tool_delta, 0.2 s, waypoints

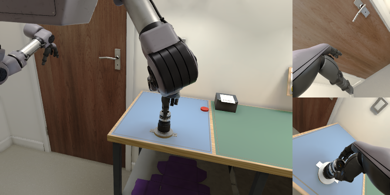R 108 429 824, -1 100 -1, 11 1 99, 43, tips 15 17 124, 23 75 126, 5 75 125, -12 42 56, -28 40 51. L -550 292 1166, -25 94 24, -23 18 -96, 96, tips 15 12 123, 26 -105 124, 5 -106 125, -16 -106 122, -40 -102 103. Base. Camera 544, 2 40 92, 100 -5 0

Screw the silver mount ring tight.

R500500501499499556486t501511498i500494498m500493498r500500500l500499500 L500500500500500500500 B500500500
